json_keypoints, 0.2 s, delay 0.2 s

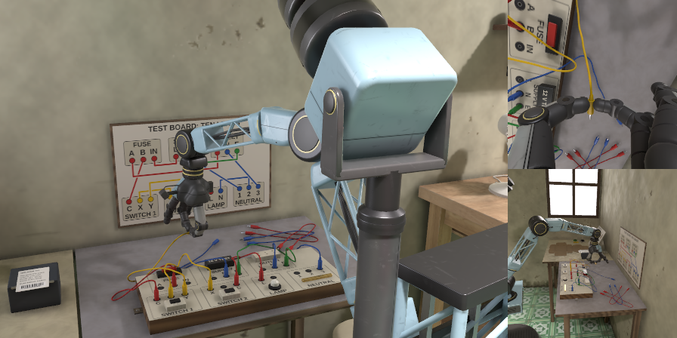R 795 78 935, 8 4 -100, 100 2 8, 4, tips 0 -16 158, 30 106 170, 0 11 160, -30 107 170. Camera -469 645 1519, 82 -51 -27, -53 -85 0
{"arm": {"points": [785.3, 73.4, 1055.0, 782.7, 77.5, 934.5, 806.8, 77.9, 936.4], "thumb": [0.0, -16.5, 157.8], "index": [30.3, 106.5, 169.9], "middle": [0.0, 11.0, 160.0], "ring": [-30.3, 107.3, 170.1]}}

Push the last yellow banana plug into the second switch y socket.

{"arm": {"points": [764.9, 125.0, 1073.0, 766.5, 155.0, 956.5, 786.4, 154.0, 958.2], "thumb": [0.0, -7.9, 153.8], "index": [30.3, 100.5, 173.7], "middle": [0.0, -1.4, 153.0], "ring": [-30.3, 100.6, 173.6]}}
